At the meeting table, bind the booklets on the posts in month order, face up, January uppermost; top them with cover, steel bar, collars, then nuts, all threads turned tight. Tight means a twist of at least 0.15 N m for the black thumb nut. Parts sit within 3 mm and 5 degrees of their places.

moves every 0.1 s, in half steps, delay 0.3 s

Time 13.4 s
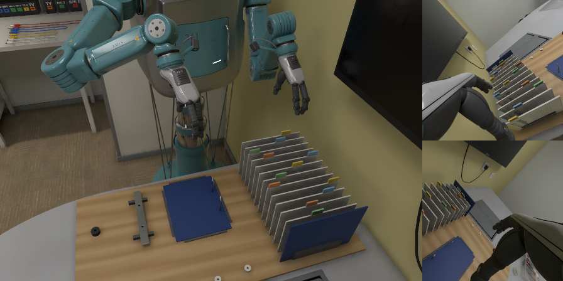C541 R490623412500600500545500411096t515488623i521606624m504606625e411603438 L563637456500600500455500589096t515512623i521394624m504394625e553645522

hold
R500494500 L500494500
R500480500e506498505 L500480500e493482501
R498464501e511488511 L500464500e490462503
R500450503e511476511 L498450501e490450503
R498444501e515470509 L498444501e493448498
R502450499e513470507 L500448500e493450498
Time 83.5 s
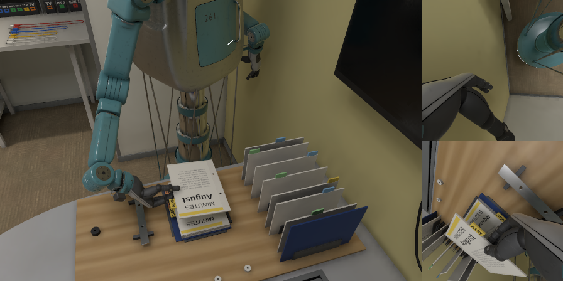C541 R479684406597495525504600501000t515539624i520553625m504553625e431630460 L540676581447559561435426515096t515512623i521394624m504394625e513611614

R500508500500494500500
R499506498500492500500
R499504498500490500500
R500506497
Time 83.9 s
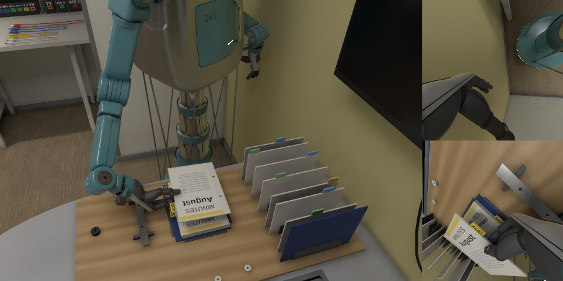C541 R479688406597496525504600502000t515539624i520553625m504553625e432630458 L540676581447559561435426515096t515512623i521394624m504394625e513611614

R500508500500500500500
R500510500500504500500
R500510503500506500500
hold
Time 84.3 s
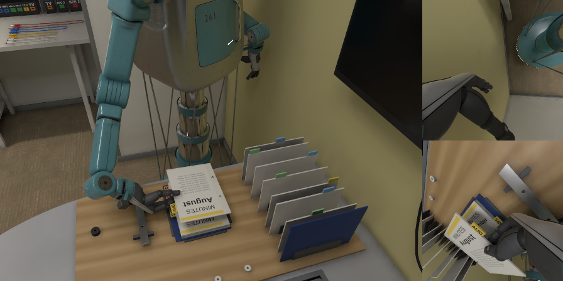C541 R479689405595496531504600502000t515539624i520553625m504553625e432629454 L540676581447559561435426515096t515512623i521394624m504394625e513611614

R500502500500502500500
hold
hold
R500502500497500510500
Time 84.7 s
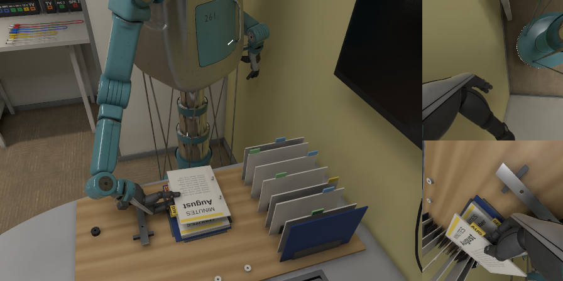C541 R479691406596496528504600502000t515539624i520553625m504553625e433629455 L540676581447559561435426515096t515512623i521394624m504394625e513611614

R500506500494500522500t500517493i500492497m500497499
R501508502492500532500
R501508502491500535500
R504506502490500536500
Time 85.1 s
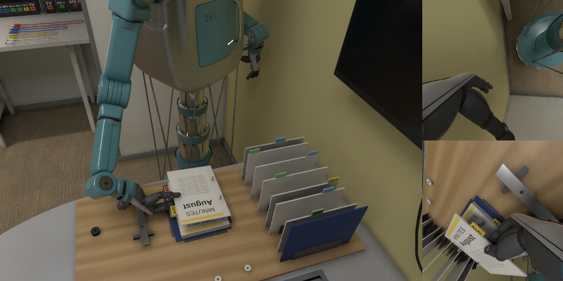C541 R479691405596499528501600501000t515539624i520553625m504553625e433630455 L540676581447559561435426515096t515512623i521394624m504394625e513611614

R504502502490500533500
R504498502492502526500
R503498500495500519500t501512496i500494498
R503498500496500511500t500504499i500498499m500499499
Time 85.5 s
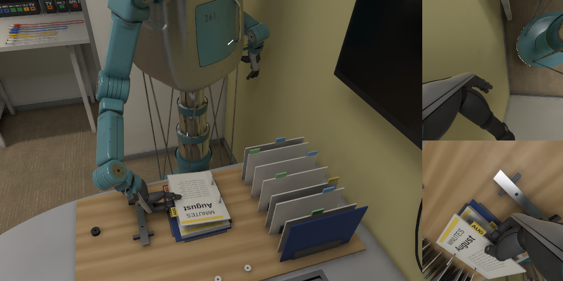C541 R480694406593524527477597494000t514539624i521553625m504554626e430630462 L540676581447559561435426515096t515512623i521394624m504394625e513611614

Rt500499500i499500500m500501500
R500500500t500499500i500501500m500502500
Rt500498500i500501500m500502500
Rt500498500i500502500m500503500
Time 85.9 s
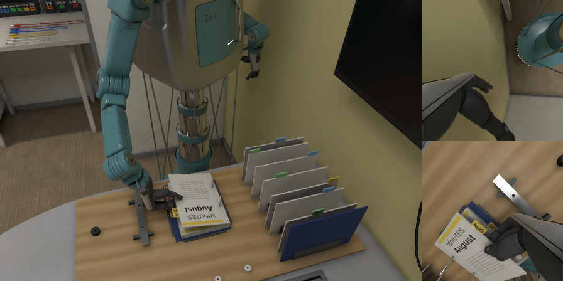C541 R480694406589539525462592490000t514539624i521554626m504554626e429630464 L540676581447559561435426515096t515512623i521394624m504394625e513611614

Rt500496500i500504499m500504500
Rt500498500i500504499
hold
hold
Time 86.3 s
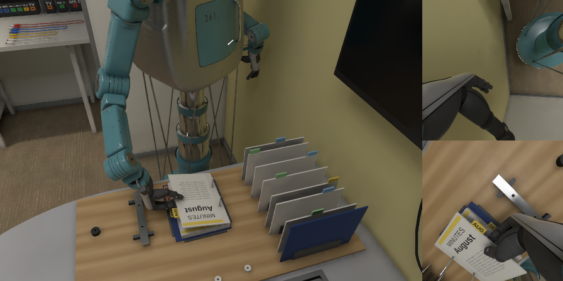C541 R480694406589539525462592490006t514536624i521557626m504558626e429630465 L540676581447559561435426515096t515512623i521394624m504394625e513611614

hold
Ri500499500
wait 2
R494500499497500510500i500499500
R488500497495500519500i500498500
R479500493493500523500
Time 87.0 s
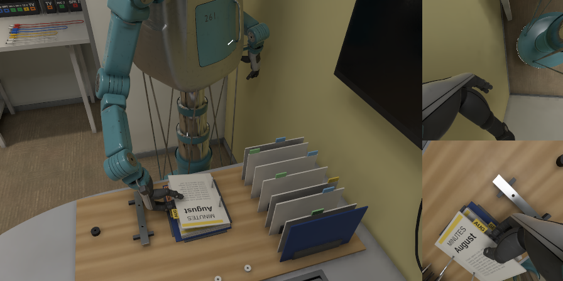C541 R480694406589539525462592490010t514535624i521560625m504560626e429630465 L540676581447559561435426515096t515512623i521394624m504394625e513611614

R473498491493500521500t501500500m500499499
R475490487493496518500t501504499i500497499m500498499
R489480483492490516500t501501500i500499500m500498500
R529462482486476518500
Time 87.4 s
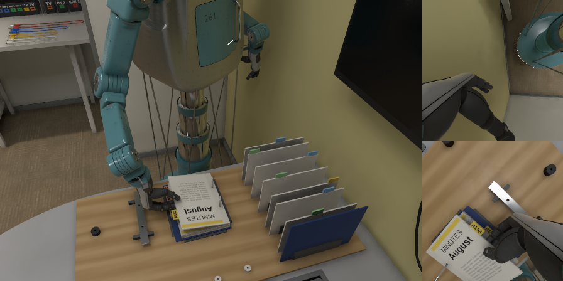C541 R477695405583551523451586486010t514535624i521559626m504560626e428629465 L540676581447559561435426515096t515512623i521394624m504394625e513611614

R572446482480466520500i500501500
R595436485476462521500
R599434487475460520500
R595434489473460518500
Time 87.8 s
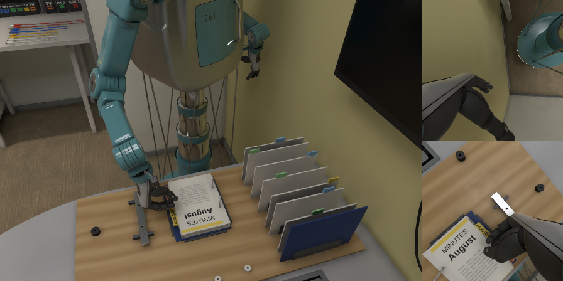C541 R478689401572563528443577473007t515536624i521558626m504558625e427628462 L540676581447559561435426515096t515512623i521394624m504394625e513611614

R594434491472462519500
R595438492472462519500
R597440491471462518500
R598444493471462518500
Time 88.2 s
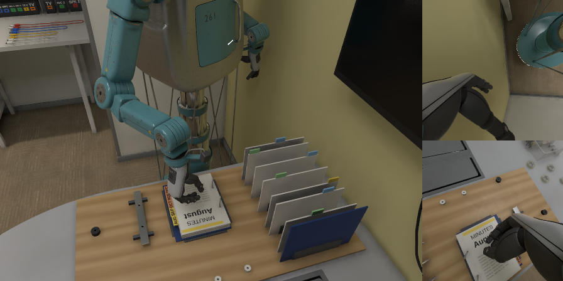C541 R496677399556577532444563447007t515536624i521558625m504558625e434629452 L540676581447559561435426515096t515512623i521394624m504394625e513611614

R598450493471462518500
R600458496469460516500
R602464497468460514500
R604470501468460514500
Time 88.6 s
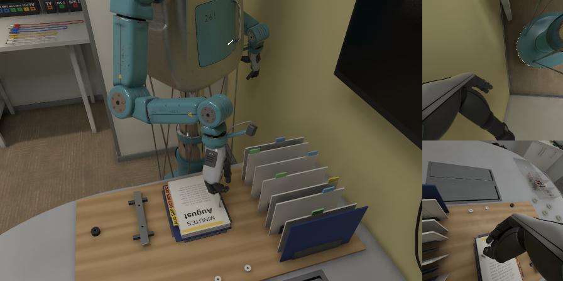C541 R515665397536590527455541421007t515536624i521558625m504558625e447628441 L540676581447559561435426515096t515512623i521394624m504394625e513611614

R604476503468460514500
R605484508467460513500
R606490509466460511500
R604498513467460510500
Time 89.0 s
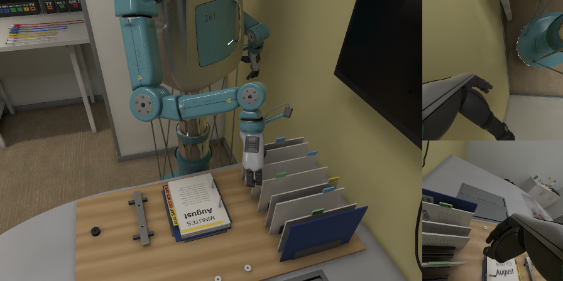C541 R538657396516598510480514403007t515536624i521558625m504558625e464624433 L540676581447559561435426515096t515512623i521394624m504394625e513611614

R598504515468460507500
R583510516471464505500e545482506
R565514515475472504500e535486506
R541526511484482502500
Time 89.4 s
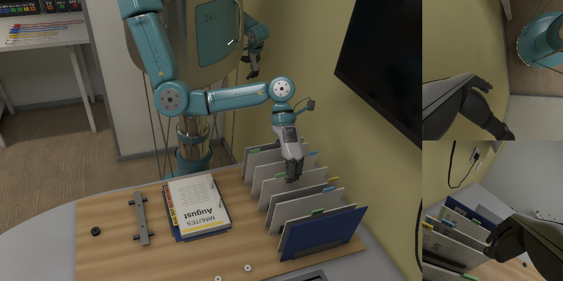C541 R560655398507599489509489401007t515536624i521558625m504558625e480620432 L540676581447559561435426515096t515512623i521394624m504394625e513611614

R519536508
R504538502500496500500
R500530500
R500518500
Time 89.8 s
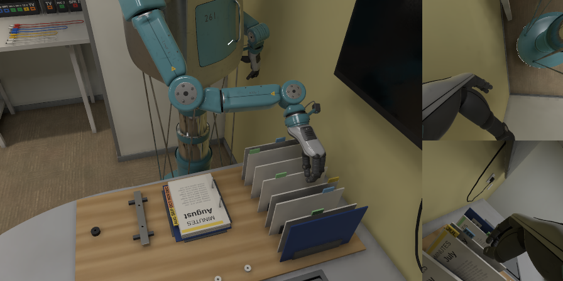C541 R572659400507597475527474407007t515536624i521558625m504558625e488617434 L541676581447559561435426515096t515512623i521394624m504394625e513611614

hold
hold
hold
hold
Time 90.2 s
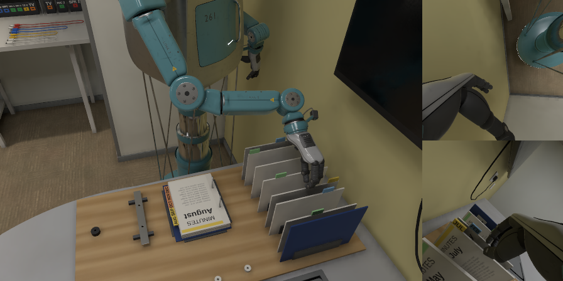C541 R572665400507597476528475407007t515536624i521558625m504558625e488618436 L540676581447559561435426515096t515512623i521394624m504394625e513611614

R498512501
R498524501
R498530501
R500528500
R500526500
R500522500t500502500i500498500m500497500
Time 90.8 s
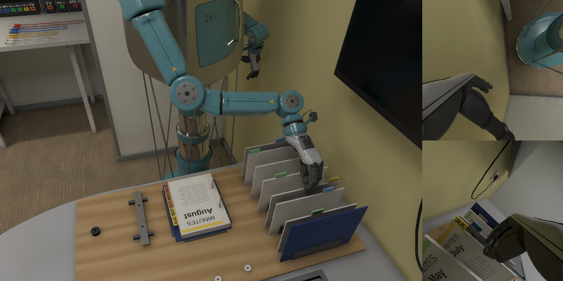C541 R572667400507597476528475407007t515536624i521558625m504558625e488618436 L540676581447559561435426515096t515512623i521394624m504394625e513611614

R502514499t500504500i500496500m500495500
R502506496i500496500m500495500
Rt500504500i500495500m500494499
R499498498t500499500i500498500m500499499
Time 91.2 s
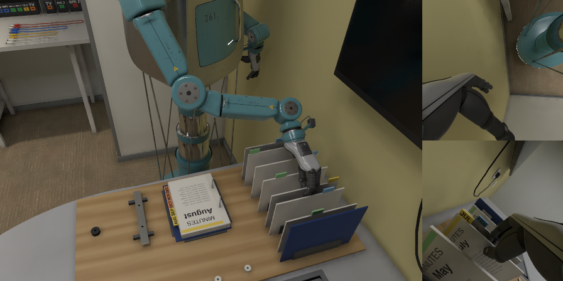C541 R572672400507597476528475407007t515536624i521558625m504558626e489619438 L540676581447559561435426515096t515512623i521394624m504394625e513611614

R500488500t501506498i500497499m500498499
R499476498t501513495i499494497m500496498
R500466497512502503500t502517493i499492496m500495497
R501466494526500508500t501515494
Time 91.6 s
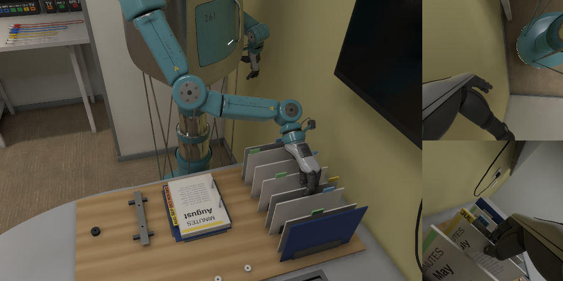C541 R572673400507597476528475407002t515537625i521554626m504554626e489618438 L540676581447559561435426515096t515512623i521394624m504394625e513611614

R504472492535500509500i499491497m501494497
R502480493533500510500
R503488498521500507500
R501496502t502515495
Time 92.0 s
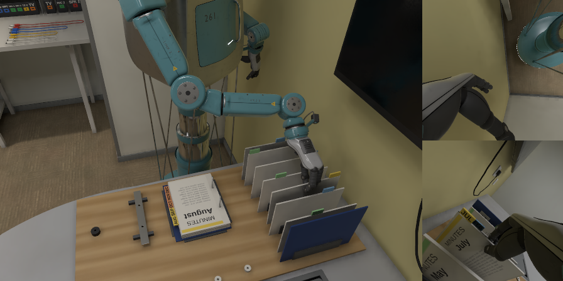C541 R572668399505598482527481406000t515540624i521554625m504554625e489617436 L540676581447559561435426515096t515512623i521394624m504394625e513611614

hold
hold
hold
hold
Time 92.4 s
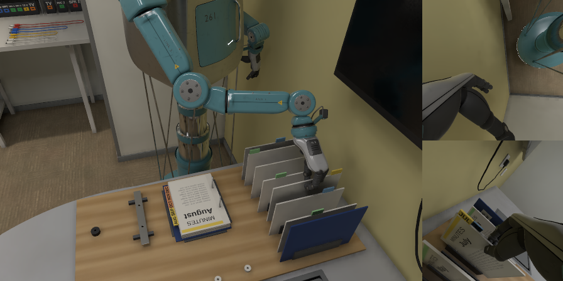C541 R572665399500600500528500404000t515539624i520553625m505553625e492614434 L540676581447559561435426515096t515512623i521394624m504394625e513611614

hold
R492476493506500498500
R481450485513500497500e476494468
R457428467521500491500e452494451
R436420453527500486500e430496445
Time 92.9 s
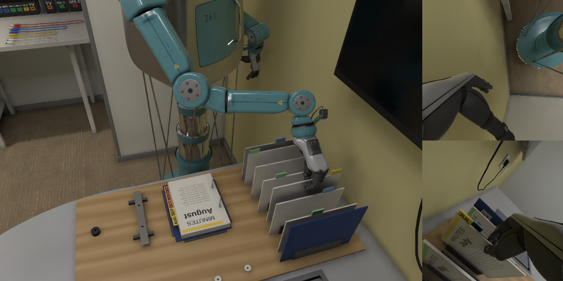C541 R572665399500600500528500404000t515539624i520553625m505553625e492614434 L540676581447559561435426515096t515512623i521394624m504394625e513611614

R418420442531502481500e417496448
R410426438533506477500e415494455
R401438437533512477500
R398450440536518477500t501515494m500496498
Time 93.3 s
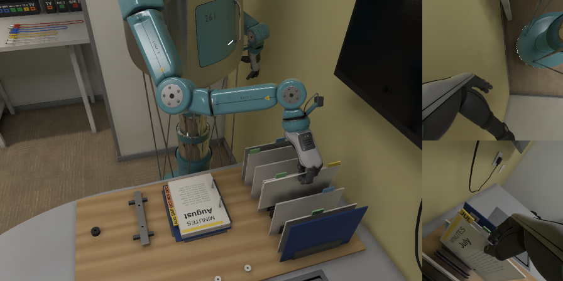C541 R565652394506599513529511405000t515539624i520553625m505553625e483613425 L541676581447559561435426515096t515512623i521394624m504394625e513611615

R395470449538524478500
R395490459538528478500
R398514475541530478500
R403534489544532481500
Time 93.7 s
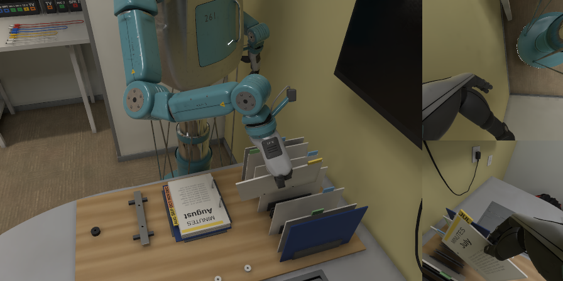C541 R543637381527589538523532408000t515539624i520553625m504553625e465612417 L540676581447559561435426515096t515512623i521394624m504394625e513611615

R410552504548534483500
R414562516548534483500
R418568528548532483500
R420570534549532485500
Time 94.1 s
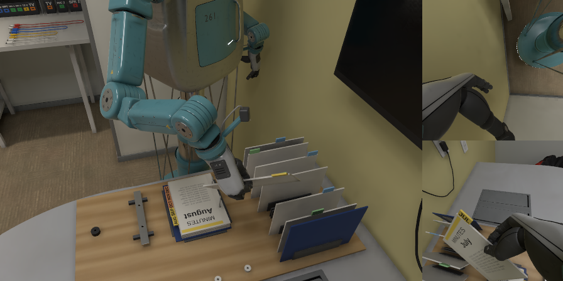C541 R525639377547572552512553416000t515539624i520553625m504553625e449616421 L540676581447559561435426515096t515512623i521394624m504394625e513611614

R423572541549530485500
R425570547549530485500
R428568553548532483500
R430566557548532483500
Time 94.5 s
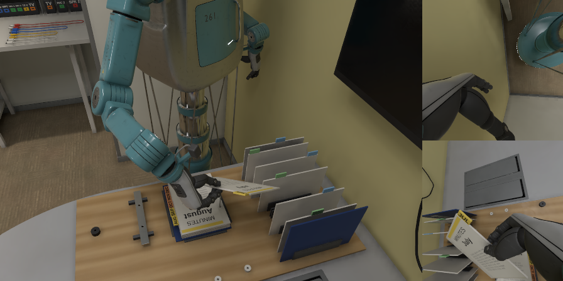C541 R506653383570541559501581442000t515539624i520553625m504553625e438622432 L540676581447559561435426515096t515512623i521394624m504394625e513611614

R433562557546532485500
R437556556543532487500
R449546549536528487500t500516494i500491496m500497499
R462538542528522491500
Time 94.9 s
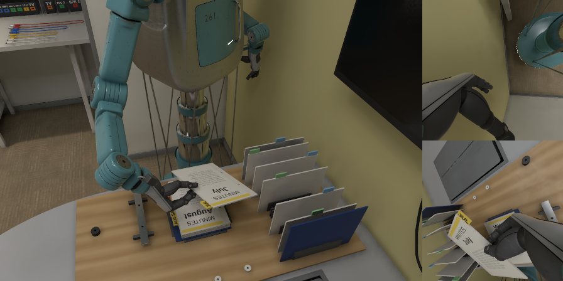C541 R491667394586512549503596473000t515539624i520553625m504553625e432627446 L540676581447559561435426515096t515512623i521394624m504394625e513611614

R472530532521516494500
R480524523515512496500
R488520514509506498500
R495516509504504499500
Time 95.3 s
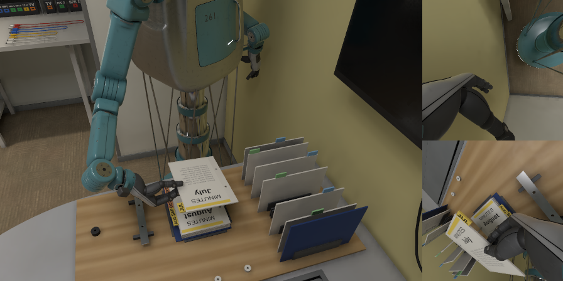C541 R482675403594494533507600496000t515539624i521553625m504554625e429628457 L540676581447559561435426515096t515512623i521394624m504394625e513611614

R500512503502502499500
R500510500
hold
hold
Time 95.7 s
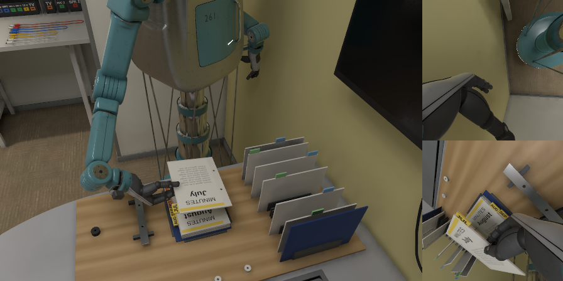C541 R479679406596491527509600502000t515539624i521552625m504554625e429629459 L540676581447559561435426515096t515512623i521394624m504394625e513611614

hold
hold
hold
hold
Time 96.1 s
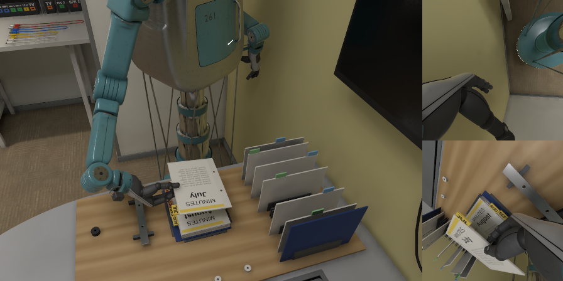C541 R479680405596491527509600501000t515539624i521552625m504554625e429629459 L540676581447559561435426515096t515512623i521394624m504394625e513611614

hold
R498512501506500501500
R497522500508500501500
R497526500
R500524500503500500500
R500520500
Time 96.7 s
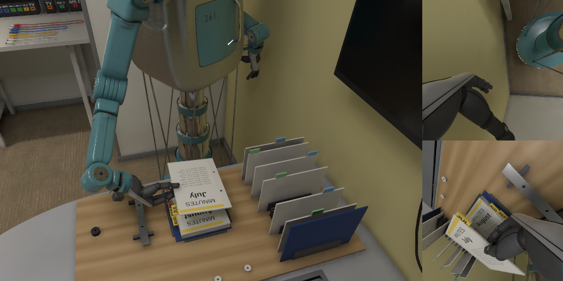C541 R479680405596491527509600502000t515539624i521552625m504554625e429629458 L540676581447559561435426515096t515512623i521394624m504394625e513611614

R500516500
R500512500500496500500t502517494i499493497
R500508500500494500500
R500506497500492500500
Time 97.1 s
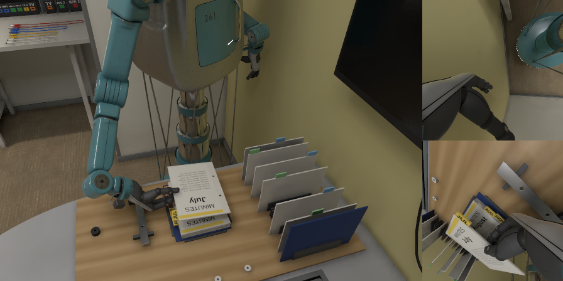C541 R479686405596490527508599506000t515539624i521552625m504554625e431629455 L540676581447559561435426515096t515512623i521394624m504394625e513611614

R500506497500490500500
R500506497
R500506500498500501500
R501504502498504504500
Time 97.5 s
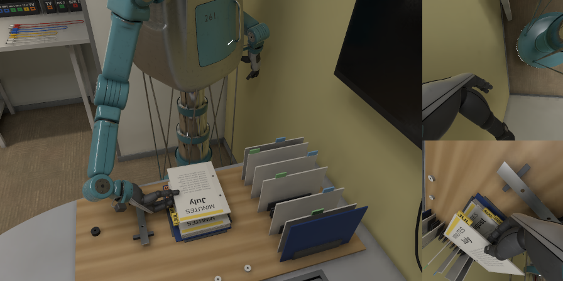C541 R479688405595490530508599506000t515539624i521553625m504554625e432628451 L540676581447559561435426515096t515512623i521394624m504394625e513611614

R500500503498506507500
R500498500499504506500
hold
R500500500
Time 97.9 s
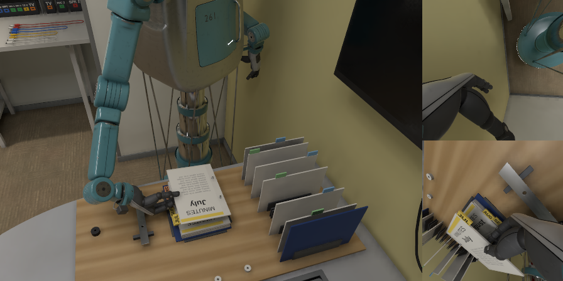C541 R479689405594491532507600506000t515539624i521553625m504554625e432628450 L540676581447559561435426515096t515512623i521394624m504394625e513611614

hold
R500500500498502501500
R500504500496500511500
R500506500492500522500
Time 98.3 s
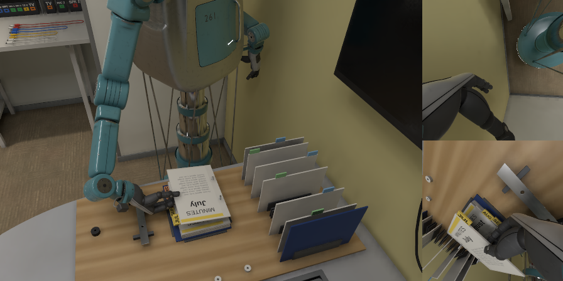C541 R479689405595495530504600505000t515539624i521553625m504554625e432628452 L540676581447559561435426515096t515512623i521394624m504394625e513611614

R501508502489500529500
R504508502488500534500
R504506502488500537500
R503500500488500534500
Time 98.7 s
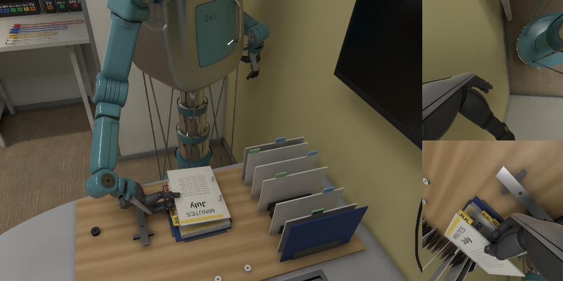C541 R479691405595506530493600501000t515540624i521554625m504554625e430629455 L540676581447559561435426515096t515512623i521394624m504394625e513611614

R503498500491500527500
R503498500495500519500t501511496i500493498m500496499
R503500500499500511500t500504499i500497499m500499500
R500500500t500499500i500500499m500500499
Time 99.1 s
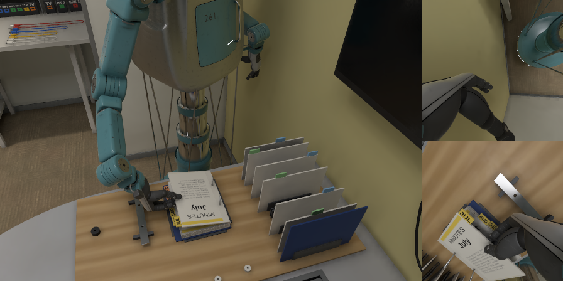C541 R479693405591529529471596493000t515540624i521554625m504554626e428629461 L540676581447559561435426515096t515512623i521394624m504394625e513611614

Rt500498500i500501499m500501499
Rt500498500i500502500m500502500
Rt500498500i500502500m500502500
Rt500496500i500504500m500505500
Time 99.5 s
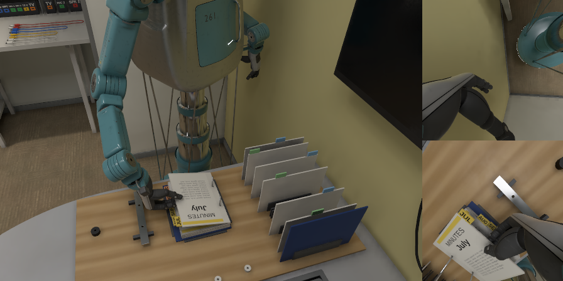C541 R480693405588539528462592491002t515539624i521555625m504556626e427629462 L540676581447559561435426515096t515512623i521394624m504394625e513611614

Ri500504500m500503499
hold
Ri500502500
hold
Ri500499500
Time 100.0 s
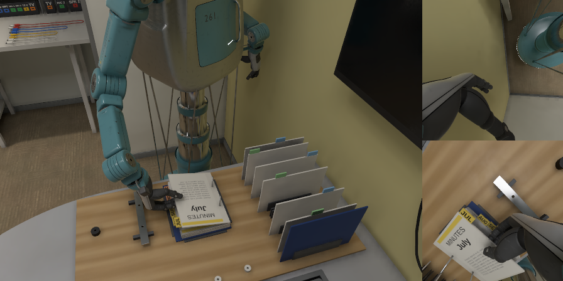C541 R480693405588539528462592491010t515535624i521560625m504560626e427629462 L540676581447559561435426515096t515512623i521394624m504394625e513611614

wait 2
R494500499496500511500
R488500497493500521500
R478500494493500523500
R471498492493498521500t500501500i500498500m500498500
R478492492488494514500t501504499
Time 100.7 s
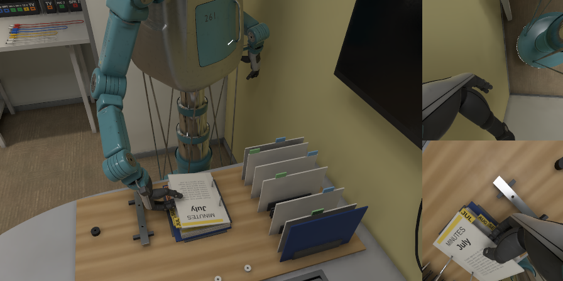C541 R479693405587541528460591490012t515534624i521560625m504561625e427629462 L540676581447559561435426515096t515512623i521394624m504394625e513611614

R499484496480488510500t501509498i500495499m500497499
R539470508471476508500t502514495i499492497m500496498
R574458521466466508500t500498501i500501500m500499500
R590450529465460510500t499493502i500503501m500501501
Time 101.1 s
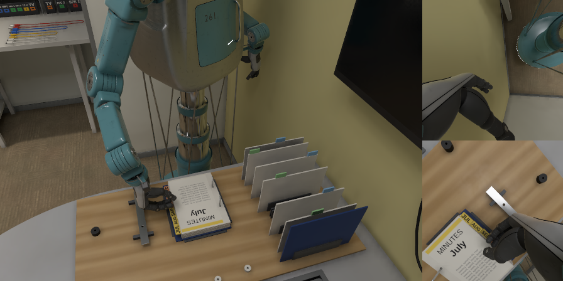C541 R475693404580554526448584485010t515534624i521559625m504560625e424627463 L540676581447559561435426515096t515512623i521394624m504394625e513611614

R592444530463458511500
R590438529463458511500
R589434527466458511500
R588432528466460511500
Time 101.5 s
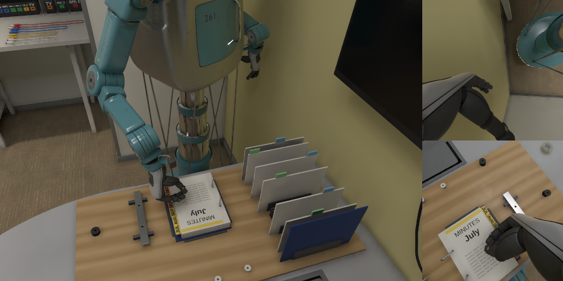C541 R486685407569566528449573454004t515539623i521557625m504557625e424628466 L540676581447559561435426515096t515512623i521394624m504394625e513611614

R590434529466460511500
R593438529466460511500
R593442529467458513500
R596448532468460514500
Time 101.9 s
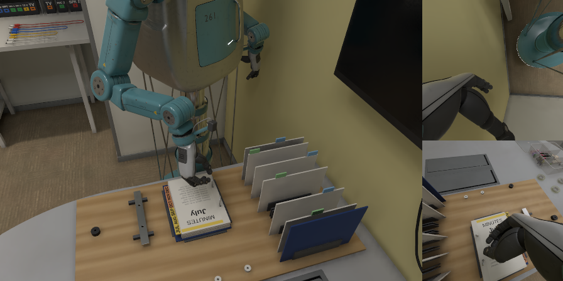C541 R504672413554580527462552423008t515536624i521558625m504558625e429630464 L540676581447559561435426515096t515512623i521394624m504394625e513611614

R598456533469460516500e581506458
R601466539471460518500e589500462
R600474544470460520500e595496472
R599486553470462523500e600492486
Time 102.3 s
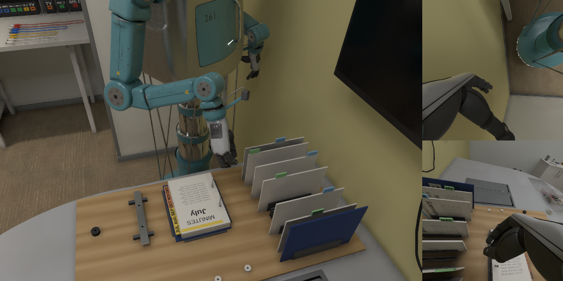C541 R523660420538590520484528405008t515535624i521558625m504558625e442632456 L540676581447559561435426515096t515512623i521394624m504394625e513611614

R594496559472464526500
R578506558477470526500
R559516553482476522500
R535530536489484516500
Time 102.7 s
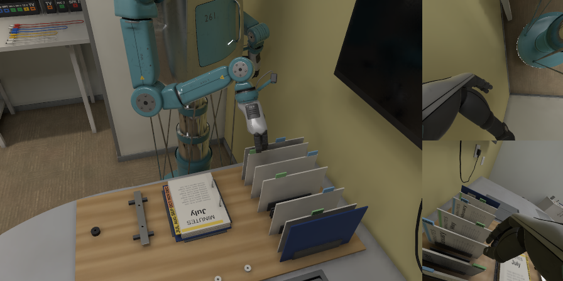C541 R544655428520598507510505401008t515535624i521558625m504558625e463631450 L540676581447559561435426515096t515512623i521394624m504394625e513611614

R516538518495492509500
R505538506
R500530503
R498518501
